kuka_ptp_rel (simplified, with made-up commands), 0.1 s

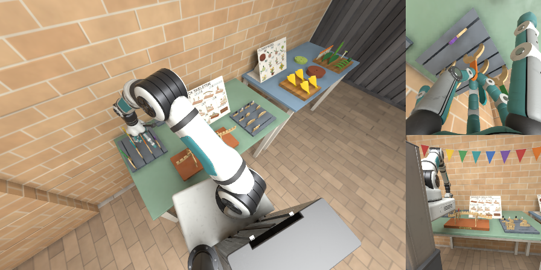R joints -28 44 88 1 48 -75, 589 289 179, -1 1 -100, -23 97 1, 4, tips 0 -8 146, 100 -33 140, 7 9 146, -6 9 147, -96 -31 142. Torso joints 759. Base. Camera 8 159 913, 51 -23 -83, -41 -91 0

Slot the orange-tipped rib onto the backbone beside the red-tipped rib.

PTP_REL {A1 0.08, A2 -0.12, A3 0.06, A4 0.00, A5 0.06, A6 -0.08}
GRIP(0.0)
